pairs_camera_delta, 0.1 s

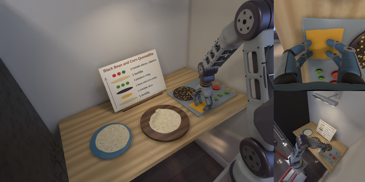R 400 85 964, 14 81 57, -52 -43 74, 39, tips 18 -28 146, 18 27 146, -18 26 146, -18 -28 146. Camera 698, -14 -81 -57

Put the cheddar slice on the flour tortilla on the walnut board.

position x=-2 y=+1 z=+4 rotation rx=-0.2 ry=+0.0 rz=+0.0 grip=-19 thumb thumb_x=+0 thumb_y=+11 thumb_z=+0 index index_x=+0 index_y=-10 index_z=+0 middle middle_x=+0 middle_y=-10 middle_z=+0 ring ring_x=+0 ring_y=+11 ring_z=+0
